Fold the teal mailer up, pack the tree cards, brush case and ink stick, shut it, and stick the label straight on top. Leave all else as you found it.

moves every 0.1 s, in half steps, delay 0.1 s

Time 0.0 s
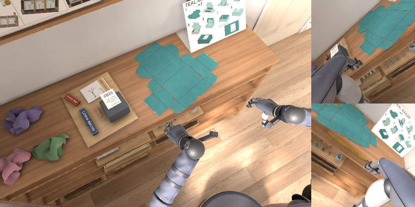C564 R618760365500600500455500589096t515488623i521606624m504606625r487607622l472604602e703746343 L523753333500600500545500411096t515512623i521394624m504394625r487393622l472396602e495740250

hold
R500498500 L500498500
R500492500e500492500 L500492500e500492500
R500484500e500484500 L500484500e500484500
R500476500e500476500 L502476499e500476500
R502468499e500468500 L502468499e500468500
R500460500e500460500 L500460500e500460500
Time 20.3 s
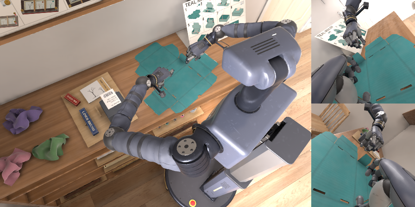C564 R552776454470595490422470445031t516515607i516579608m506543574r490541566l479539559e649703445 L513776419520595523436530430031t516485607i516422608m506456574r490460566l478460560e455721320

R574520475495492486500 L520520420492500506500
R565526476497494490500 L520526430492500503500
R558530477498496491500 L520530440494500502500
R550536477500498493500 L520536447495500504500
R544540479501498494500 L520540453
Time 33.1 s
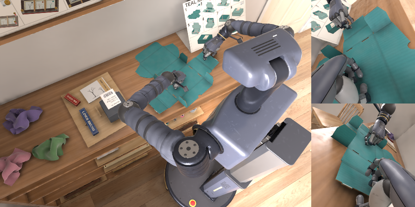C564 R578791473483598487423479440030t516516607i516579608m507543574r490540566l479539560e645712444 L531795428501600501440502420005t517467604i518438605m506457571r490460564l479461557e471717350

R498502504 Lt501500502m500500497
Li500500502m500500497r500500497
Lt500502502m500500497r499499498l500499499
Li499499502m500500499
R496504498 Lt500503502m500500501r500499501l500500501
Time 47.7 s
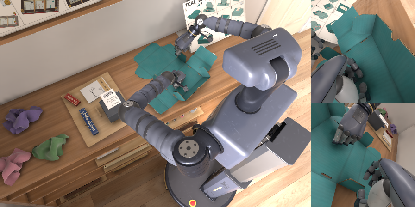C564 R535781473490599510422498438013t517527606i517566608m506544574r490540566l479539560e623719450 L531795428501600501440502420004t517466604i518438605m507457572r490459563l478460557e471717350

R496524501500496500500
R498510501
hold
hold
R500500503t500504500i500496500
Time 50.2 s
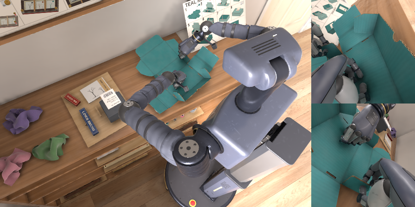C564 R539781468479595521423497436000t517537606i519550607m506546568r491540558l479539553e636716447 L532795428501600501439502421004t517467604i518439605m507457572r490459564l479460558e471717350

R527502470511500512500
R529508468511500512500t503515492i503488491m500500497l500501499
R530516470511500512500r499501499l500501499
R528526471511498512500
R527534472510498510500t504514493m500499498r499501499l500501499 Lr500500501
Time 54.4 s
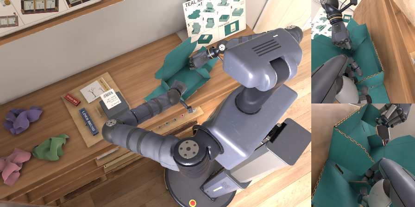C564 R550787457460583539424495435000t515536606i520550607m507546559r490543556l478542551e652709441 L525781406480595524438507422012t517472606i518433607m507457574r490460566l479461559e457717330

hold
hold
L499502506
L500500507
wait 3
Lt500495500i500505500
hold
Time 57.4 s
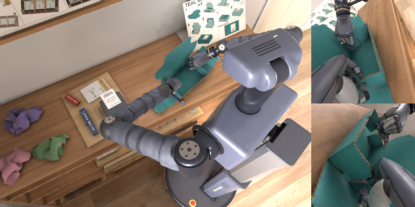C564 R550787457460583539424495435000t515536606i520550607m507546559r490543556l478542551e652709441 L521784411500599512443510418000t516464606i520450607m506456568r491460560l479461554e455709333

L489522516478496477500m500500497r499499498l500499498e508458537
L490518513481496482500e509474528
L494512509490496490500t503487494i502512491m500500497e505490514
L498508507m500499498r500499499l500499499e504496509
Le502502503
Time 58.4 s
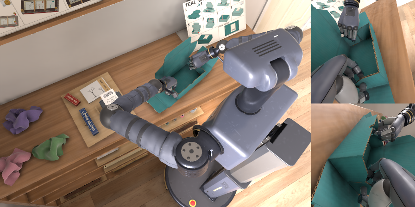C564 R550787457461583540424495435000t515537606i520550608m507545561r490543556l478542551e652709441 L520786414515599500447508416000t516465606i520450608m506455563r490458556l478458551e457702339

hold
hold
R498502501
hold
Ri503488491
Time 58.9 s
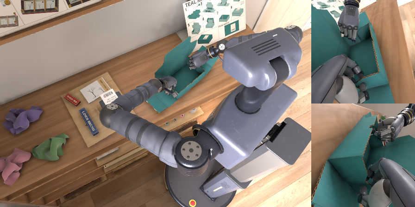C564 R550787458460583539424495435000t515537607i520550608m507545561r490543556l478542551e652709441 L520786414515599500447508416000t516465606i520450608m506455563r490458556l478458551e457702339

hold
Rt503513493i502489492
R500510500t501506497i501495496m500500501
R503522498499500498500t500499500i501500500m500501500
R505526496498500497500t500498500i500502501m500500501
Rt501497500i500503501m500499501
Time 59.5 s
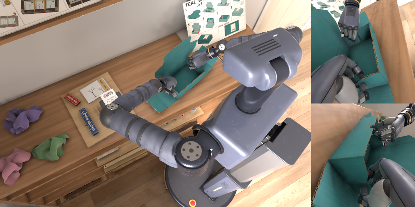C564 R550788457461583539424495435000t514534607i520550608m506546560r490543556l478542551e652709441 L520786414515599500447508416000t516464606i520450608m506455563r490458556l478458551e457702340

R501520502t501497500i499505501
Rt502492500i499512499m500498505r500498502l500499501 Lt504487494i502512490r500499500
Rt502490498i498515499m500499508r500499504l501498505
Rt502489500m500499515l500499504
Rt501497500m500499518r500499506l500500504
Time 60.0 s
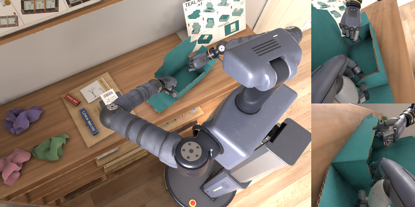C564 R550789456461583539424495435017t516523606i518566608m506545561r490541560l478540554e652709441 L520786414515599499447507416000t517464606i520450607m506455563r490457556l478458551e457702340

Rt501503501m500499515l500499504
Rm500501515r500499505l501499504
R496518508m499502515r500500502l501499503
R496506508m499502516r500500502
R495482506m499502506
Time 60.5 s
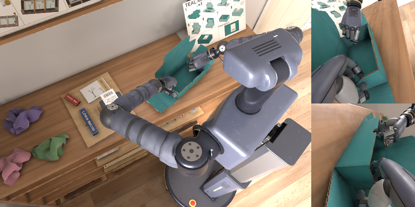C564 R550789457461584539424495435015t517526607i517568608m506544579r490540565l479539559e652710441 L520786414515599499447508416000t517464606i520451607m506455563r490457556l478458551e457702340

R498464501i500499500m500500499
R500460497m500498497
R500460497m500498496
R500462500m500499498
R503456500497500500500m500500498
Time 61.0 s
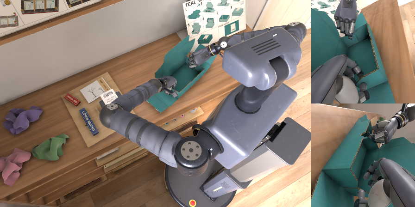C564 R550779457461584539424495435013t517527607i517567608m506543576r490540566l479539559e654703441 L520786414515599500447508415000t517464606i520451607m506455563r490457556l478458551e457702340

R509446498496500498500
R520450503490498497500
R529460508481498494500m500501499
R538470517472498493500
R541478522470498493500
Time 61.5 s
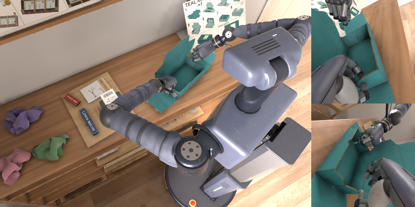C564 R557767458464589527424489435014t517527607i517567608m506543575r490540566l479539559e658692440 L520786414515599500447508415000t517464606i520451607m506455563r490457556l478458551e457702340

R544480522467498492500
R545480524466498491500
R545482524466496491500
R542482523467496492500
R542482523468498491500 Lt504488495
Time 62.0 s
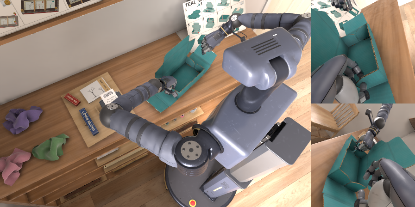C564 R569762462470595497425475439014t517526607i517567608m506544575r490540566l479539559e658691440 L520786414515599500447508415000t517464606i520451607m506455563r490457556l478458551e457702339

R544482522467498490500
R532488516477498492500
R513496508
hold
R497502500499500498500
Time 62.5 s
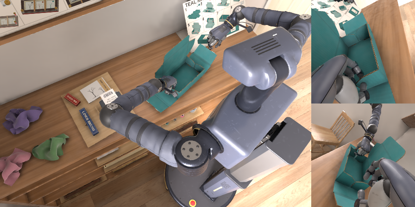C564 R576759465475595482424469443014t517526607i517567608m506544575r490540566l479539559e657693441 L520786414515599500447508415000t517464606i520451607m506455563r490457556l478458551e457702339

hold
hold
hold
R500500500t500499502i500502503m500500501
Rt501492510i499511512m500499513
Rt501479517i500524517m499515536
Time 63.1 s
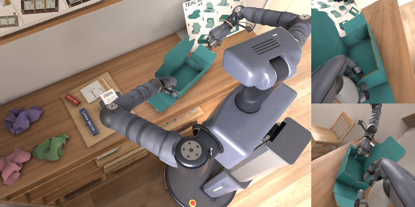C564 R576759465475595481424469443015t517526608i517569610m506543575r490540566l479539559e657693441 L520786414515599500447508415000t517464606i520451607m506455563r490457556l478458551e457702340

Rt500468514i503533512m499547547
Rt498471506i505525504m501560535
Rt498481500i504510500m501548514
Rt498492499i504504499 Li503513490
Rm500508499
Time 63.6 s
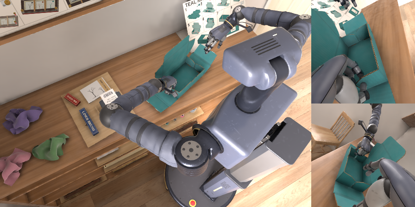C564 R576759465475595481424469443096t516489623i521604625m506602626r490540566l479539559e657693441 L520786414515599500447508415000t517464606i520451607m506455563r490457556l478458551e457702340

Rt499505501i502499500m500498500
R504506509498500501500t500512501i501489501m500489500
R511512522498498504500t500512501i500488501m500487500
R517518530496498505500t500512500i500488500m501488500
R517518530496498505500t499511500i500489500m501488500
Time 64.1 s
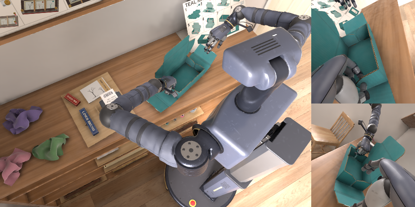C564 R578761467474594480425467442079t516500625i523594626m506594625r490540566l479539559e656696441 L520786414515599500447508415000t517465606i519451607m506455563r490457556l478458551e457702340

R517518530495498504500t499512500i500489500m500488500
R517518530495496504500t500502500i500494500m500493500
R516518528496496505500t501508500m500498500r500500499
R516518528496498505500t500503500i500496500m500496500r500501500
R517518530495498504500i500495500r500500501
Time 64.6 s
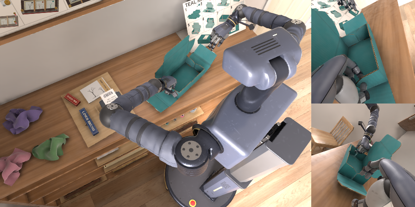C564 R583765475469592475428461442056t515512625i523583626m506582625r490540566l479539559e651705443 L520786414515599500447508415000t517465606i519451607m506455563r490457556l478458551e457702339

R517518530497498502500t500502500i500498500m500498500r500500501
R516518531498498504500t501512498i500494499m500494499r500500498l500500499
R517518530498498504500t500499500i500499500m500499500r500500499l500500501e466522515
R510514520497498502500t500499500
Rr500500501l500500501
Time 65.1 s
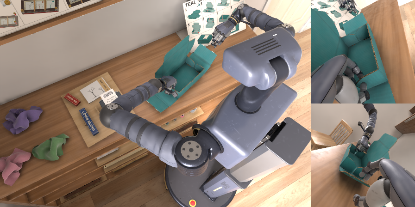C564 R588770483466590472431456442043t515518624i523577625m506577625r490540565l478539559e643711446 L520786414515599500447508415000t517465606i519451607m506455563r490457556l478458551e457702339

hold
R500500500m500501500
hold
hold
R498528501
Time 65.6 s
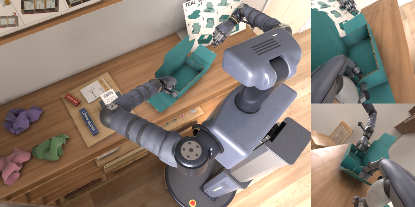C564 R588770483466590471431456442047t515516624i523578626m506578625r490540566l478539560e643711446 L520786414515599500447508415000t517465606i519451607m506455563r490457556l478458551e457702339

R497552500
R493560498
R492550496498500501500
R486530488498500504500
R481508482496500505500
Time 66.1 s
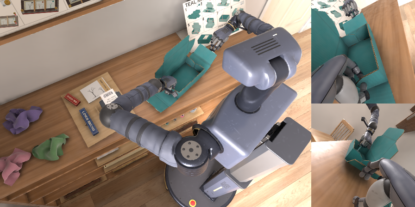C564 R586782481465589470432454443048t515516624i523578626m506579625r490540566l478539560e637719446 L520786414515599500447508415000t517465606i519451607m506455563r490457556l478458551e457702339

R478492477495500506500
R474482475493500508500
R474476475492500509500
R475472476492500509500
R476472478492500509500
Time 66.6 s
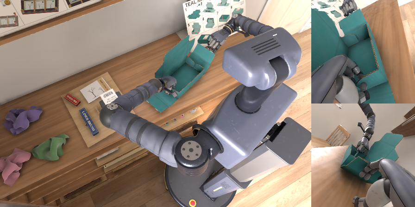C564 R579777475459584465436446446047t515516624i523578626m506578625r490540566l478539560e641718444 L520786414515599500447508415000t517465606i519451607m506455563r490457556l478458551e457702339

R476472475492500509500
R474474475492500509500
R474478475493500510500
R472482473493500510500e507514490 Lt505488495i503512489
R472486473490500510500e504524485
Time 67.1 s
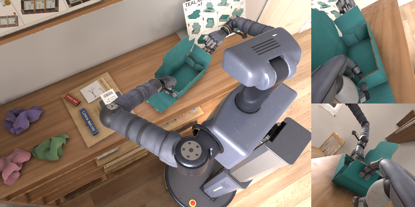C564 R572770467452578459441437450047t515516624i523578626m506578625r490540566l478539560e645718442 L520786414515599500447508415000t517465606i520451607m506455563r490457556l478458551e457702339

R471492472492500509500e502528483
R470494473492500509500e501526484
R471498472493500508500e498528484
R472500473495500506500e498530481
R482502483i501502500
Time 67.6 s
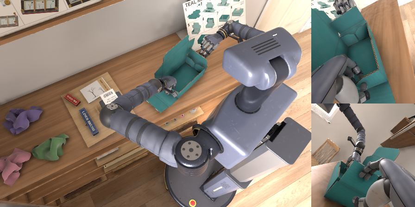C564 R565769460446571454446430454047t515516624i523577625m506578625r490540566l478539560e645726437 L519786414515599500447508415000t518465606i520451607m506455563r490457556l478458551e457702339

R492502493498500501500i501503500
hold
hold
R488506491
R478512481i500503500
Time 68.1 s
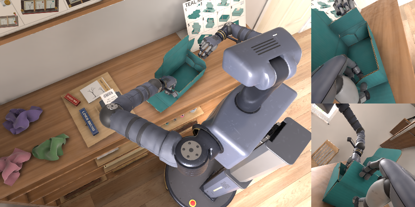C564 R563769458446570454446429455048t515516624i524578625m506578625r490540566l478539560e644727437 L520786414515599500447508416000t518465606i520451607m506455563r490457556l478458551e457702339

R476516478
R478518481i500502500
R478520484502500499500
R479520486503500498500
R480518487507500492500
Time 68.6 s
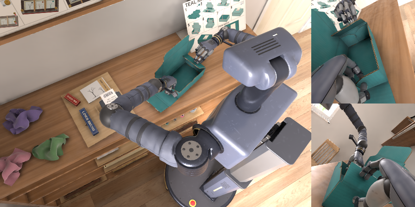C564 R558774453447571454446430454048t515516624i524580625m506578625r490540566l478539560e643730435 L520786414515599500447508416000t518465606i520451607m506455563r490457556l478458551e457702339

R484514489512500486500i500499500
R487510490519500478500
R488508491522500473500
R490506493523500470500i500499500m500500501e513462518
R490506493522500473500e510462517
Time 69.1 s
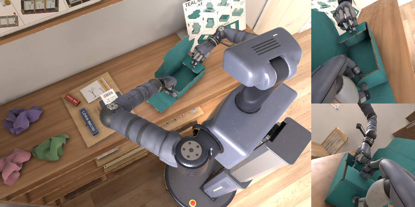C564 R555777451463587468434450444049t515515624i524579625m506579625r490540566l478539560e645724438 L520786414515599500447508416000t518465606i520451607m506455563r490457556l478458551e457702340

R494504495515500484500
hold
R498502501
hold
Rt500501500i500497500
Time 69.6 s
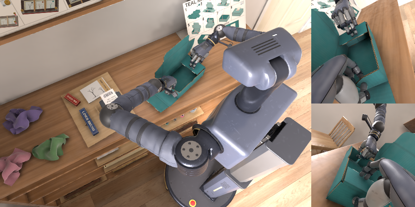C564 R555777451469591473431459441050t515514624i524578625m507579626r490540566l478539560e646721439 L520786414515599500447508416000t518465606i520451607m506455563r490457556l478458551e457702339

R497504500507502492500i500495500
R496508498515502484500
R496510498517500480500i500495500
R497512500517500480500t500508499i499497500m500496499r500500499l501500499
R500514503517500480500r500500498l501500498
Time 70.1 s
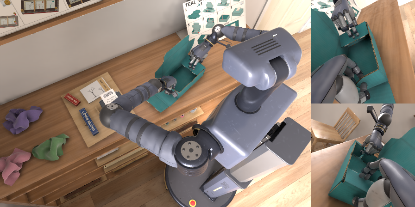C564 R554779451481597485426476437044t515516624i524573625m506578626r490540566l478539560e646719441 L519786414515599500447508415000t518465606i520451607m506455563r490457556l478458551e457702339

R500514503516500481500t500508499i500498499m500495499
R500514503512500486500i500496500m500496500r500500498l500501498
R502514503508500491500i500496500m500496500
R502512503504500495500t500503500i500496500m500497500
R505512504t500504500m500497500
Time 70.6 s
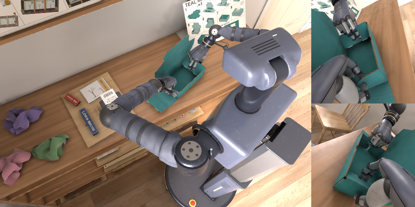C564 R555782452493600494424491436033t515523623i524570625m506572625r490540563l479540557e644718442 L519786414515599500447508416000t518465606i520451607m506455563r490457556l478458551e457702339

R508510507497500502500t500504500m500497500
R509506508493500508500t500504500i500497500m500497500
R510506510488500511500m500496499l500500499
R513506510487500512500
R511504512490500513500t500503500i499494499m500495499
